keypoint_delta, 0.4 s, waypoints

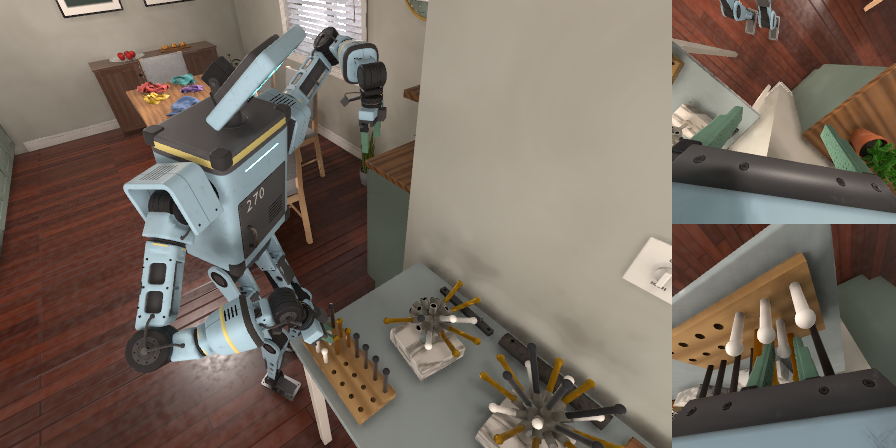R -70 866 554, 46 87 18, -34 -1 94, 27. L 87 525 1056, 0 100 0, 39 0 92, 110. Base. Camera 1742, -4 64 77, 100 6 0

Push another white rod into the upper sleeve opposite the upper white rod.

R500496500491500525509500475 B500500500
